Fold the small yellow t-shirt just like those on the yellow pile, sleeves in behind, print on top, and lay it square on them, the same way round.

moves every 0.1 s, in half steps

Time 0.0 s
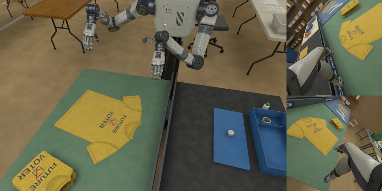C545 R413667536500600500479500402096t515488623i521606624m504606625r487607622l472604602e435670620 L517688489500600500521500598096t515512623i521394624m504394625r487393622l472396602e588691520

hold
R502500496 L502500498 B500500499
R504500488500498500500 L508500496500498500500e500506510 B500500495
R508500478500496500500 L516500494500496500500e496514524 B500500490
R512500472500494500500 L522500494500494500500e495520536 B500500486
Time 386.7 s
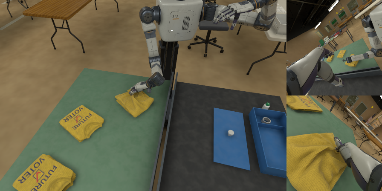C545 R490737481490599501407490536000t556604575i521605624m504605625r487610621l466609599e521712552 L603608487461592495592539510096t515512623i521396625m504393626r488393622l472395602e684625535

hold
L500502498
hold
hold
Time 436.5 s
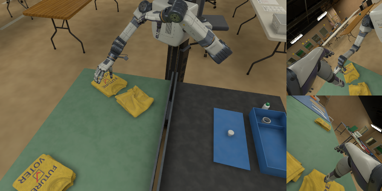C545 R434705489482596478442471424096t515488623i521606624m504606625r488607621l473601604e448699595 L507615489471592526568539438096t515512623i521396625m504393626r488393622l472395602e597633460

R504500496
R502500498500498500500 B500500499
R502500498
hold
hold
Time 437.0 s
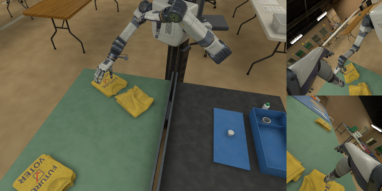C545 R434705489482596477443471423096t515488623i521606624m504606625r488607621l473601604e448699595 L507615489471592526568539438096t515512623i521396625m504393626r488393622l472395602e597633460

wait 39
R502500498500496500500t500515501i500487501m500490500r500489501l500491504 L498506500t500485502i500509501m500510500r500510500l500507504
R506500496502494500500t500517501i500484501m500488500r500487501l500489505 L498514500498500498500t500483502i500512501m500512500r500512500l500509505
R506500496502492500500t500515501i500486501m500488500r500487500l500488504 L498518502t500485501m500511500r500511500l500509504
R508500496502492500500t500513500i500488500m500488500r500489500l500487501 L498518502498500498500t500489500m500511500r500511500l501510504
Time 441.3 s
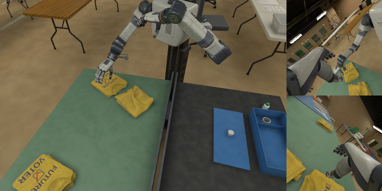C545 R434705489483596478445472422077t515502624i521592625m504596625r488596622l473591609e447698595 L506617489472593525568538437078t515498625i521407627m504403626r488403622l472403606e597633460

R508500496504490500500t500513500i500488500m500488500r500489500 L496520502498502498500t500489500i500506499m500512500r500511500l500509503
R508500496504490500500t500506500i500489500m500488500r500488500l500497500 L496522502498502498500t500489500i500509500m500512500r500511500l500510502
R510500494504488498500t500504500i500495500m500490500r500490500l500499500 L494526502498500496500t500496500i500510500m500512500r500511500
R510502494504488498500t500503500i500497500m500495500r500495500 L494528500496500496500t500498500i500510500m500505500r500505500l500504500
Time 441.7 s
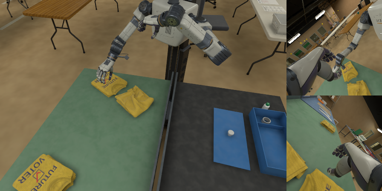C545 R436705488485597479451474417051t515513624i521578626m504580625r488580622l473581609e446697595 L505622490474593524569536436052t515485625i521417626m504419626r488418622l472416610e597635460

R512500492504486498500m500496500r500497500 L494532502t500498500i500503500m500504500r500505500l500503500
R512502492504484500500t500502500i500497500m500499500 L494536504496502496500i500504500l500504500
R514502492504482500500t500509499i500494499m500496499 L494540502t500498499i500502499m500503499
R514502492504482500500t500503500i500498500m500499500 L494542502496502496500t500491499i500507499m500504499
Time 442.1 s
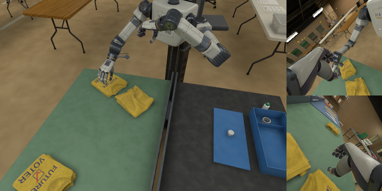C545 R439705486487597480461477411043t515518624i521575625m504577625r488578622l473579609e445696594 L504629490476595522569532435046t515484625i521423626m504423625r488422622l472420610e597638460

R516502492506480498500t500499500i500502500 L492546504496500496500t500499500i500501500m500501500e504506500
R516502490506478498500 L490550504494500494500t500501500m500499500
R516504490506476498500m500501500 L490556504494502494500
R518504490506476500500 L490560504494502494500
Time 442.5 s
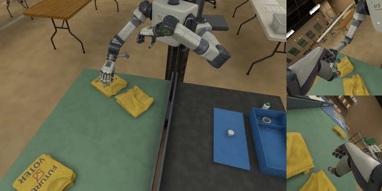C545 R443706484491598483475481405044t515517624i521577625m504576625r488578622l473579609e443694592 L503640491480596518569527433043t515482624i521424626m504424625r488423622l472421610e597640460

R518506490508474500500 L488564504494502494500
R518504488508472498500 L488566504494502494500
R518506488508470498500 L488570506494502494500
R518508490508470498500 L488572506494500494500
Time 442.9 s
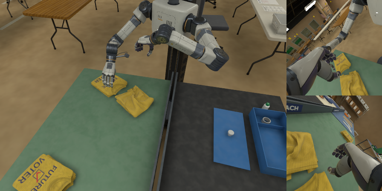C545 R446707482495599487494487401045t515517624i521577625m504577625r488578622l473579609e442691590 L500653492485598515570521431044t515483624i521424626m504423625r488423622l472421610e596645460

R518508490508470498500 L488574506492502492500e492520502
R518508490508470498500 L486578506492502492500e490518502
R518510490508470498500 L486578506492502494500e490520502
R518514492510470498500 L486580506494502494500e488524502
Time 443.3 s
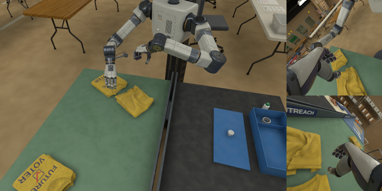C545 R450709481498600492512492401045t515517624i521577625m504577625r488578622l473579609e442687586 L498667493489599510570515430044t515483624i521424626m504423625r488423622l472421610e594649460

R516510492510470500500 L486578504494502494500e488522502
R514510494508470500500 L486578504494500494500
R512510494506472498500 L488576506492500492500
R512512496506474498500 L488574506492502492500
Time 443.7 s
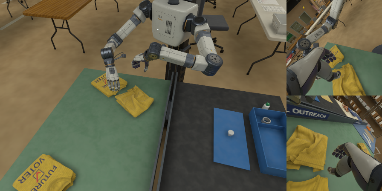C545 R453712479500600498535498406045t515517624i521577625m504577625r488578622l473579609e442684581 L495685494495600505570507429044t515483624i521424626m504423625r488423622l472421610e591654461

R512514496504478500500 L488572506494502494500
R510518496502480500500 L488570506494502496500
R512520498500482500500 L488564506496502496500
R510522498500482500500 L488562506496500496500
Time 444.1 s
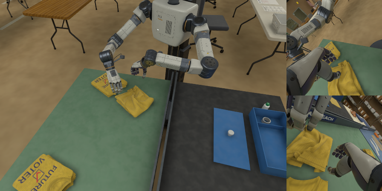C545 R456715479500600500549500413045t515517624i521577625m504577625r488578622l473579609e443684578 L493700495499600501569502427044t515483624i521424626m504423625r488423622l472421610e588659462

R508524498500484500500 L490558504
R506524498500486500500 L492556504e494518506
R506524498500488500500 L492550502
R506522500500488500500 L494548502
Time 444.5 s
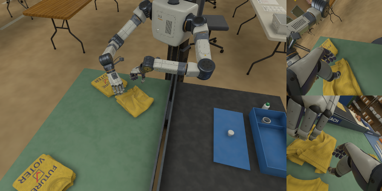C545 R457720478500600500558500418045t515517624i521577625m504577625r488578622l473579609e445684576 L491711495500600500569500428044t515483624i521424626m504423625r488423622l472421610e586664463

R504520500500488500500 L494544504
R502518500500490500500 L494538502
R502516498500492500500 L494534502
R504514498500492500500 L494532502
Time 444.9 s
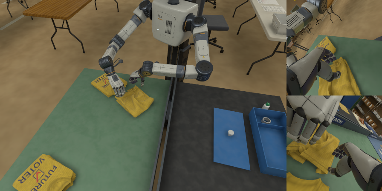C545 R458724478500600500564500423045t515517624i521577625m504577625r488578622l473579609e446685575 L490719496500600500569500428044t515483624i521424626m504423625r488423622l472421610e585668465

R504514500500492500500 L496530504
R502512500500494500500 L496528504
R502512500500494500500 L496524502
R502510500500494500500 L496522500
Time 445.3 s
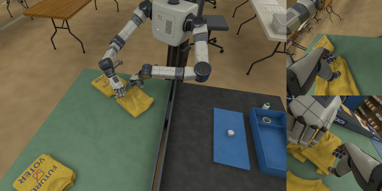C545 R458726478500600500567500426045t515517624i521577625m504577625r488578622l473579609e447685574 L489725496500600500569500428044t515483624i521424626m504423625r488423622l472421610e584671466

L498514500
R500502500
hold
hold
R500504500 L500504500
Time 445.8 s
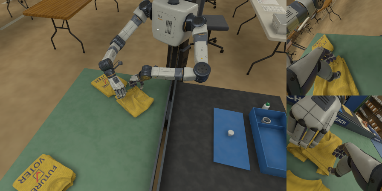C545 R459727478500600500569500427045t515517624i521577625m504577625r488578622l473579609e448685574 L489727497500600500569500428044t515483624i521424626m504423625r488423622l472421610e583671466

R500508500 L500508500
R502512500 L502512500
R504516500 L502514500
R504520500 L504520502
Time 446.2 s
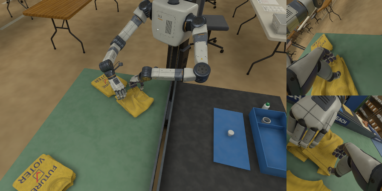C545 R459730478500600500569500427045t515517624i521577625m504577625r488578622l473579609e448686574 L489730497500600500569500428044t515483624i521424626m504423625r488423622l472421610e583672467

R504524502 L504524502
R506526502 L504526502
R506526502 L502524502e500504502
R504522500 L502522502
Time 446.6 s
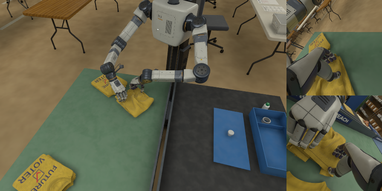C545 R460735478500600500569500427045t515517624i521577625m504577625r488578622l473579609e450688574 L490735497500600500569500428044t515483624i521424626m504423625r488423622l472421610e584674468

R502518500 L502518500
R502514502 L502514500
R502510502 L502510502
R500508500
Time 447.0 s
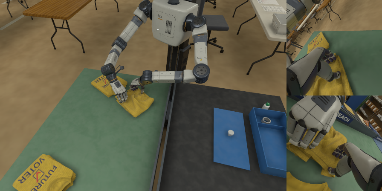C545 R460737478500600500569500427045t515517624i521577625m504577625r488578622l473579609e451689574 L490737497500600500569500428044t515483624i521424626m504424625r488423622l472421610e584675468

R500506498 L502504502
R498504496 Lm500500501
L502502502
R496504496r500499500 L502502504i501499499m500499501
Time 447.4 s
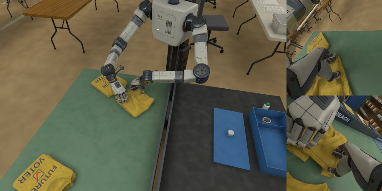C545 R460737478500600500569500427044t515517624i521576625m504576625r488578622l473579609e451689574 L490737497500600500569500428044t515483624i521424626m504424625r488423622l472421610e584675468

R496504494 L502504506
R494504492m499501500 L502504506
R494504490t499500500 L502502506i500500501
R494504490i499501500m499501501 L502502506t500500501
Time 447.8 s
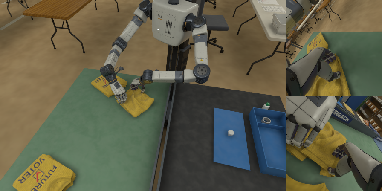C545 R460737477500600500569500427044t515517624i521576625m504576625r488577622l473579609e451688572 L491737499500600500569500428045t515483624i521423625m504424625r488423622l472421610e584675468

R494502490 L502502506
R494502490 L502502504
R494504492 L502502504m500498501
R494504492i500501501r500501500 L502502504
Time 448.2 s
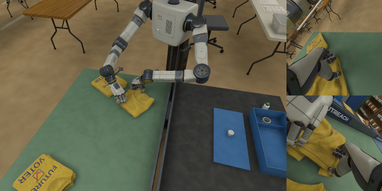C545 R459737475500600500569500428044t515517624i521576625m504576625r488577622l473579609e452687570 L491737500500600500569500428045t515483625i521423626m504424626r488423622l472421610e585675468

R494504494 Lt500500499i500500499
R496504494 L500502502m500498500
R496502494 L500502502
R496498496m500502501 L500498500
